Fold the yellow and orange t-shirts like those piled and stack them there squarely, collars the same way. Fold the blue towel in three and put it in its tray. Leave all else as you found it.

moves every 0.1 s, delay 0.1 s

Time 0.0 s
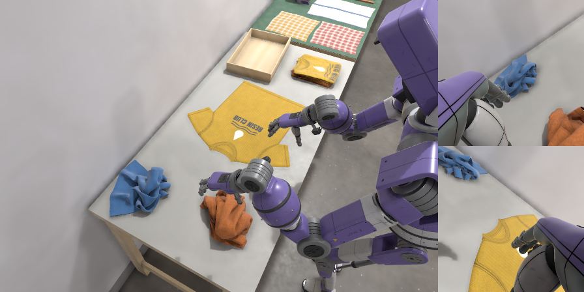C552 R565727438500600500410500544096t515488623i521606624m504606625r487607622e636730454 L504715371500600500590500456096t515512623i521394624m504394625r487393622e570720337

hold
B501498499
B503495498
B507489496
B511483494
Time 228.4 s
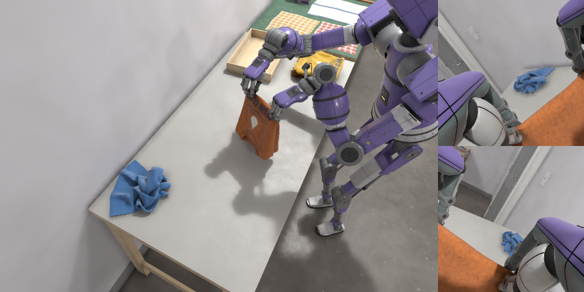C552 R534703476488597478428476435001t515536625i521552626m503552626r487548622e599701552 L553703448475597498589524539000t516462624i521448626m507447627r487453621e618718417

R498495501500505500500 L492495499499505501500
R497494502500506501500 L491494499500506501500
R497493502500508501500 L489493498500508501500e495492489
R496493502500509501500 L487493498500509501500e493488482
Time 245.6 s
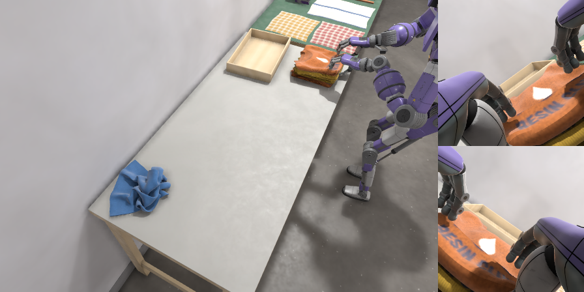C552 R670746601454588510416453527044t515517624i521577625m504576625r488576622e776724632 L654746571466588532570546446044t515483624i521424626m504424625r488423621e698729469

R500477500497500494500 L500477500497500495500
R498474502497500493500 L498475500496499494500e478498514
R497474504498501492500 L496474500494498493500
R494475508499501491500e469493511 L492474499493498493500
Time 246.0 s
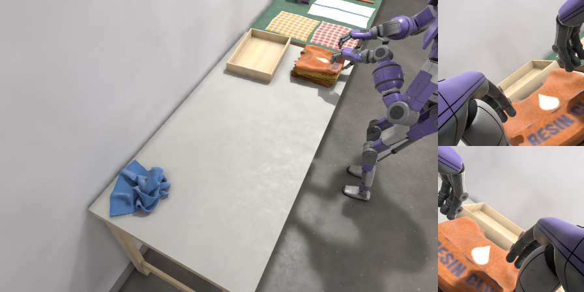C552 R670736602464593507412463529044t515518624i521576625m504576625r488576622e768723635 L654736571473593526575537444044t515483624i521424626m504424625r488423621e690729475

R492476513499500490500 L487476497493498493500
R489478518499500490500 L482478495493498493500
R487479523499501491500 L478479494493498494500
R486481525499501491500 L476482494494498494500
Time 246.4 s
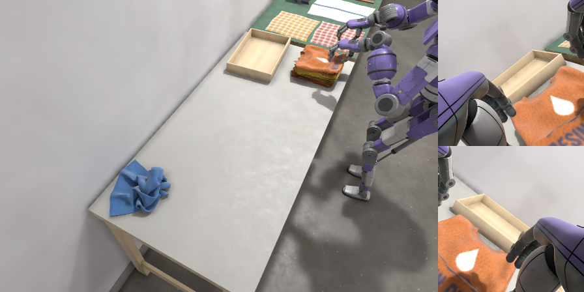C552 R666726610477597506408476530044t515518624i521576625m504576625r488576622e755718641 L647726569482597515579523443044t515483624i521424626m504424625r488423621e678726484

R487485524499501492500 L477485494494498495500
R488489520499500494500 L481489494495498496500
R492493514499500496500 L486493496497499497500
R496497507 L493497498
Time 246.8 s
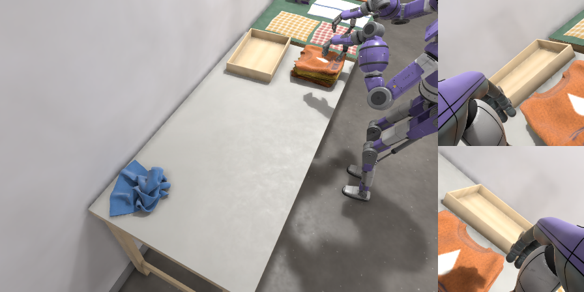C552 R662721618487599504406486531044t515518624i521576625m504576625r488576622e748713644 L639721566488599508582514444044t515483624i521424626m504424625r488423621e671721488

L498499499
R500500500
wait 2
B501501500
B501503500
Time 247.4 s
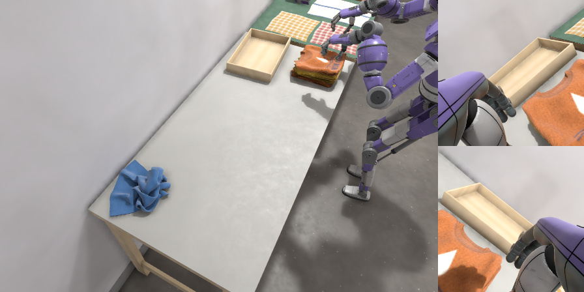C552 R662721619487599504406486531044t515518624i521576625m504576625r488576622e748712644 L639721566488599508582514444044t515483624i521424626m504424625r488423621e671721488

B501504500
B501506500
B502507500
B502509500
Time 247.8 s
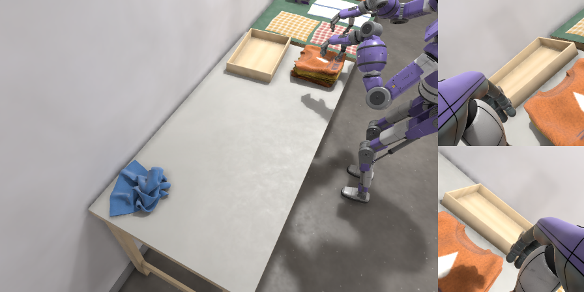C552 R660721617487599504406486531044t515518624i521576625m504576625r488576622e746712643 L637721564488599508582514444044t515483624i521424626m504424625r488423621e669721486

B502511500
R500500500 B503512500
B504513500
B504515500
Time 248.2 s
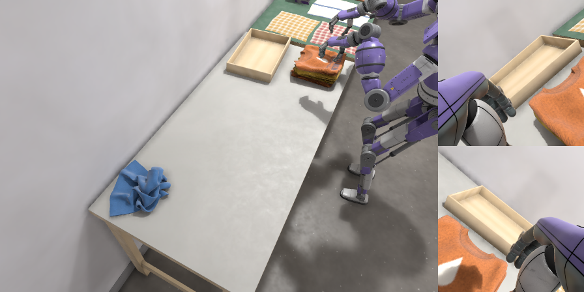C552 R657721613487599504406486531044t515518624i521576625m504576625r488576622e743712639 L634721560488599508582514444044t515483624i521424626m504424625r488423621e666721482

B504517500
B504519500
B505520500
B505521500
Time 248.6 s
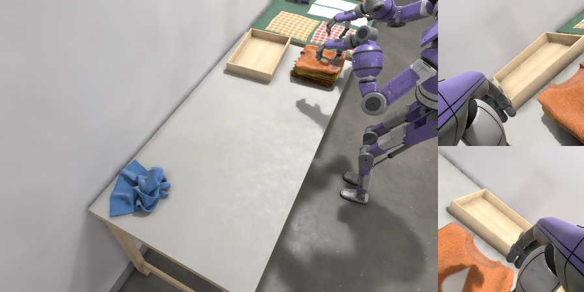C552 R652721607487599504406486531044t515518624i521576625m504576625r488576622e737712632 L629721554488599508582514444044t515483624i521424626m504424625r488423621e660721476

B506523500
B506524500
B506525501
B506526501
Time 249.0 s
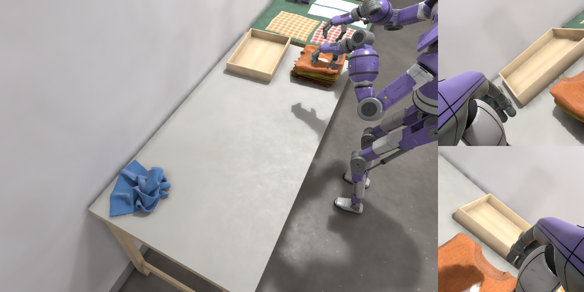C552 R645721599487599504406486531044t515518624i521576625m504576625r488576622e730712624 L622721547488599508582514444044t515483624i521424626m504424625r488423621e654721467

B507528500
B508530500
B508530500
B508532500
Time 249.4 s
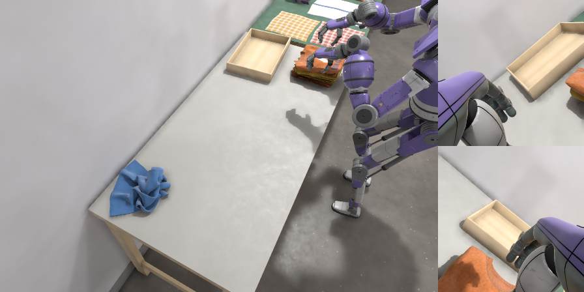C552 R637721589487599504406486531044t515518624i521576625m504576625r488576622e722712614 L614721537488599508582514444044t515483624i521424626m504424625r488423621e645721457

B507533500
B508534500
B508534500
B509536500
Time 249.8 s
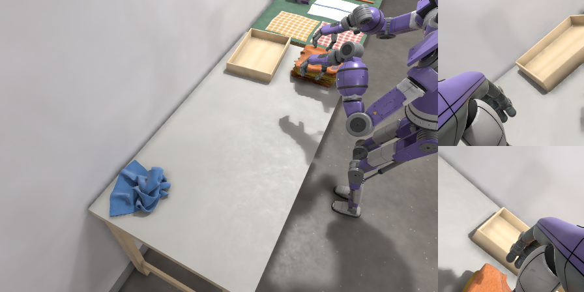C552 R628721578487599504406486531044t515518624i521576625m504576625r488576622e712712603 L605721525488599508582514444044t515483624i521424626m504424625r488423621e636721446

B509536500
B510537500
B509537500
B509538500
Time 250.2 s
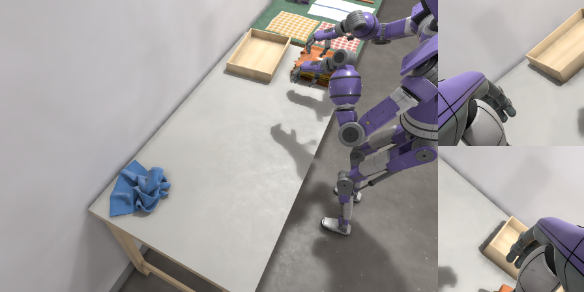C552 R617721565487599504406486531044t515518624i521576625m504576625r488576622e702712590 L594721513488599508582514444044t515483624i521424626m504424625r488423621e625721433

B509539500
B510539501
B510540501
B510540500
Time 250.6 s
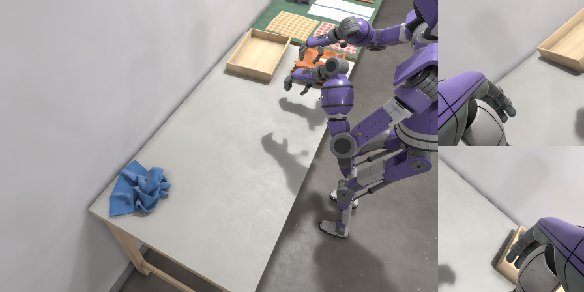C552 R606721552487599504406486531044t515518624i521576625m504576625r488576622e690712577 L583721499488599508582514444044t515483624i521424626m504424625r488423621e614721420

B510541500
B510541500
B510542500
B510541500
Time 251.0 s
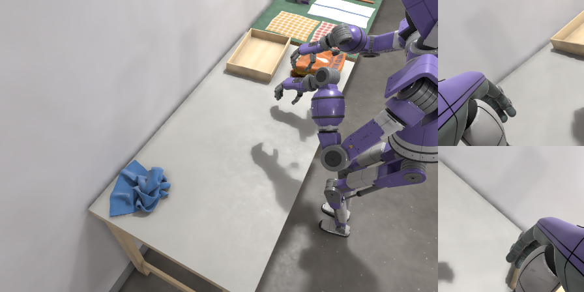C552 R594721538487599504406486531044t515518624i521576625m504576625r488576622e679712563 L571721485488599508582514444044t515483624i521424626m504424625r488423621e602721406

B510542500
B510541500
B510541500
B510541500
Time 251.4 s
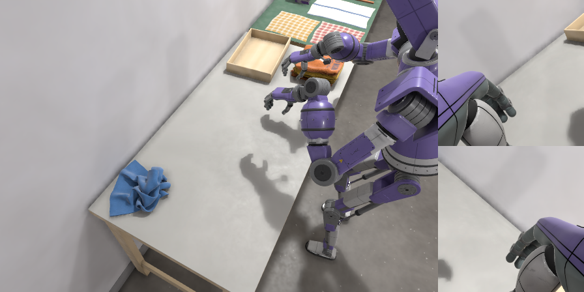C552 R582721524487599504406486531044t515518624i521576625m504576625r488576622e667712548 L559721471488599508582514444044t515483624i521424626m504424625r488423621e590721391

B510541500
B510540501
B510540501
B510540500
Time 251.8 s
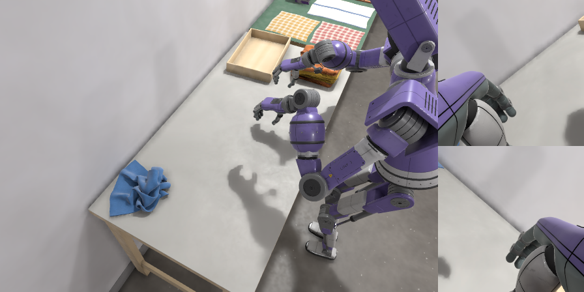C552 R569721508487599504406486531044t515518624i521576625m504576625r488576622e655712534 L546721455488599508582514444044t515483624i521424626m504424625r488423621e578721377

B510540500
B510538500
B509538500
L500500501 B509537500
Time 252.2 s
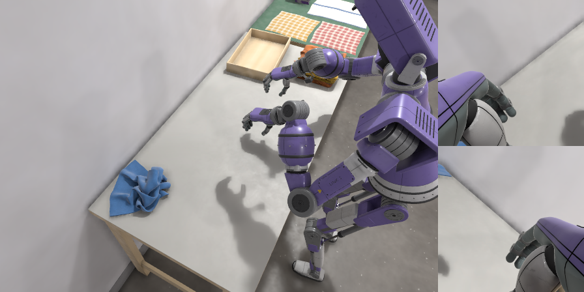C552 R559721496487599504406486531044t515518624i521576625m504576625r488576622e643712521 L536721443488599508582514444044t515483624i521424626m504424625r488423621e567721364

B509537500
B509536500
B509535500
B508534500
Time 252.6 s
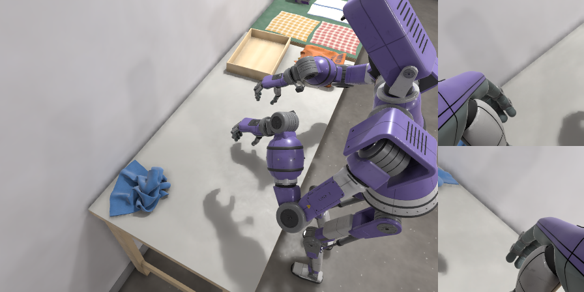C552 R548721483487599504406486531044t515518624i521576625m504576625r488576622e633712508 L525721431488599508582514444044t515483624i521424626m504424625r488423621e557721351

B508533500
B508532500
B508531501
B507530501
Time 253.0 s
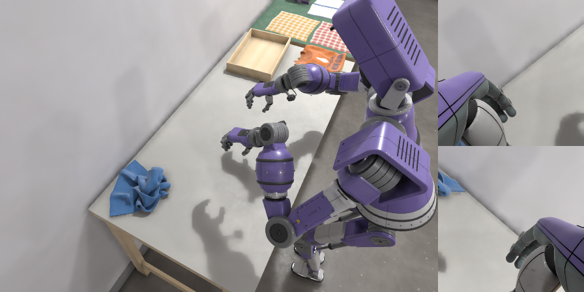C552 R539721472487599504406486531044t515518624i521576625m504576625r488576622e624712497 L516721420488599508582514444044t515483624i521424626m504424625r488423621e547721340

B507529500
B507528500
B506526500
B506525500
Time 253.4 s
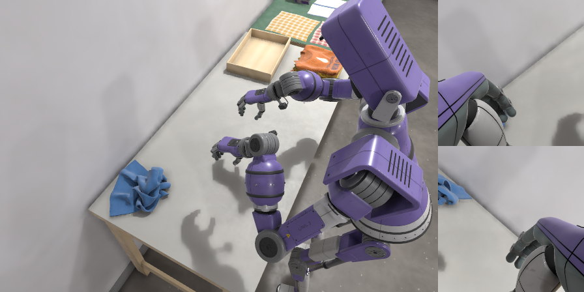C552 R531721462487599504406486530044t515518624i521576625m504576625r488576622e616712488 L508721410488599508582514444044t515483624i521424626m504424625r488423621e540721331

B506523500
B506522500
B505521500
B504519500
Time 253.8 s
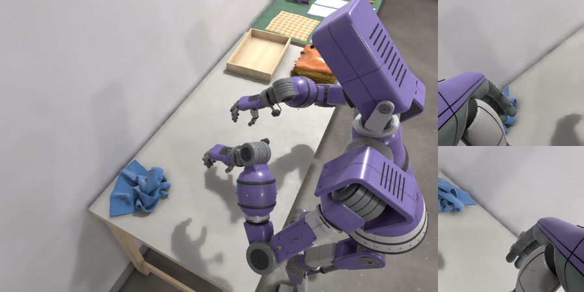C552 R524721455487599504406486530044t515518624i521576625m504576625r488576622e609712480 L501721402488599508582514444044t515483624i521424626m504424625r488423621e533721323

B504518500
B504516500
B504514500
B503513500
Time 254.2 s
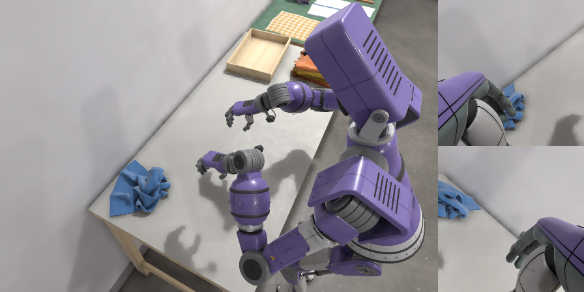C552 R519721449487599504406486530044t515518624i521576625m504576625r488576622e605712474 L496721396488599508582514444044t515483624i521424626m504424625r488423621e528721317

B503511500
B503510500
B502508500
B501507500
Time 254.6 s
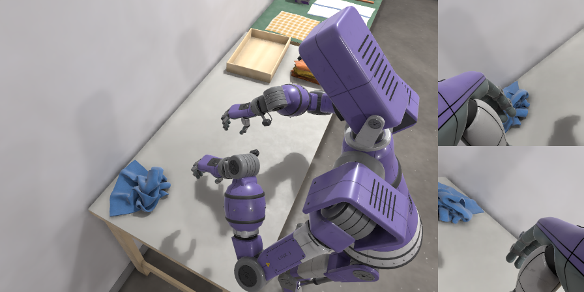C552 R516721445487599504406486530044t515518624i521576625m504576625r488576622e602712471 L493721392488599508582514444044t515483624i521424626m504424625r488423621e525721314

B501505500
B501503500
hold
hold
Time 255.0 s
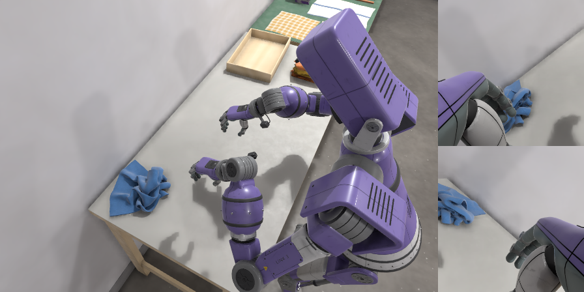C552 R515721443487599504406486530044t515518624i521576625m504576625r488576622e601712470 L492721391488599508582514444044t515483624i521424626m504424625r488423621e525721313

hold
hold
hold
Rt500501500m500499500r500499500 L495500501t500501500i500499500m500499500r500499500
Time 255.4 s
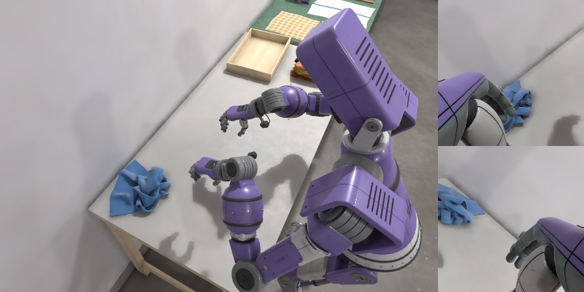C552 R515721443487599504406486530044t515518624i521576625m504576625r488576622e601712470 L492721391488599508582514444044t515483624i521424626m504424625r488423621e525721313

Rt500503500i500499500 L489500503500499500500t500506500i500493500m500493500r500493500
R500500501t500510499i500495500m500497499 L481501505500498499500t500512500i500488500m500488500r500488500
R499500502500500499500t500502500i500499500m500499500 L475502506499497499500t500516500i500484500m500484500r500484500
R499501503t500498500 L471503508499496499500t500518500i500483500m500483500r500483500
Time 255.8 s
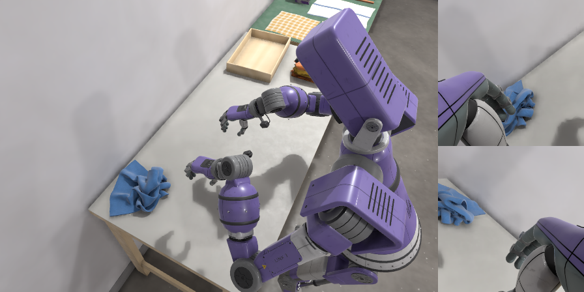C552 R515721444487599504406487530035t515524624i521573625m504574625r488576622e601712470 L484721393489599507584513447067t515494625i521412626m504412625r488411622e522720315

R500501504 L469504509500496499500t500518499i500483499m500483500r500483500
R501501506m500501500 L468505509500496499500t500513498i500489498m500487499
R501501506500500499500 L468506510499497499500i500494499m500493500r500493500
R500502507t500499500 L469507510499497499500
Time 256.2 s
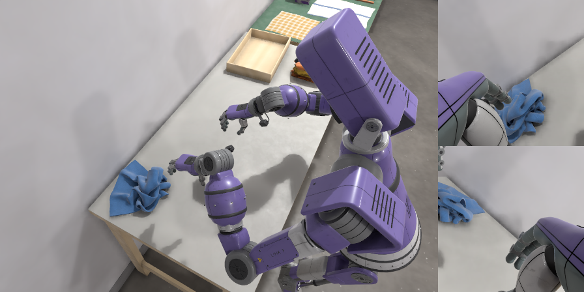C552 R515721446488599504406487530041t515519624i521575625m504575625r488576622e602712471 L472723396491599506586511451096t515511623i521396624m504395625r488395622e518717322

R500502508499501499500 L470508511500496499500
R501503509 L471508511500496500500
R501502509 L472509511499496500500
R501502509 L472510512499496500500
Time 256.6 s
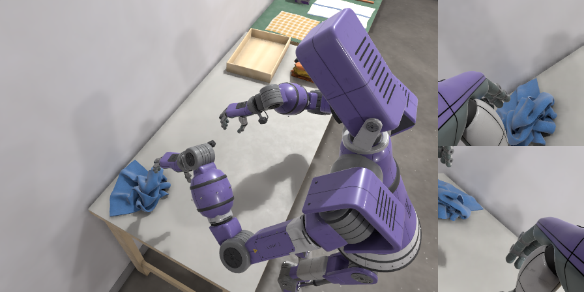C552 R515722449489599503406489531042t515519624i521575625m504575625r488576622e604711472 L460727401493600504589508455096t515513623i521394624m504394626r487393622e515714329

R501503510500500499500 L472510512500496499500
R502504511 L474510512500497499500
R502504512500500499500 L474512512499497499500
R503506514 L475514513499497498500
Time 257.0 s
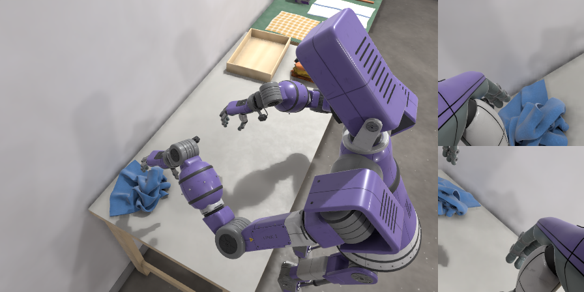C552 R516724454490599503406490531042t515519624i521575625m504575625r488576622e607710473 L448731406495600502591506460096t515513623i521394624m504394626r487393622e512709338

R503507516 L476516513499498498500
R503508517500500499500 L479517513499499498500
R503508515 L482517512499499498500
R503507512 L486514509500499499500
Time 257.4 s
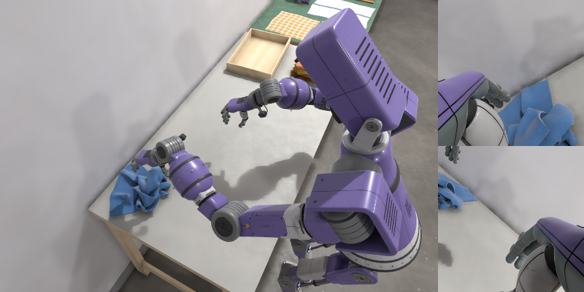C552 R517727460492600503405491531042t515519624i521575625m504575625r488576622e611708475 L438738412499600500593501462096t515513623i521394624m504394626r487393622e510702348

R502505509 L491509506500499500500
L495505503500499500500
hold
R500500500
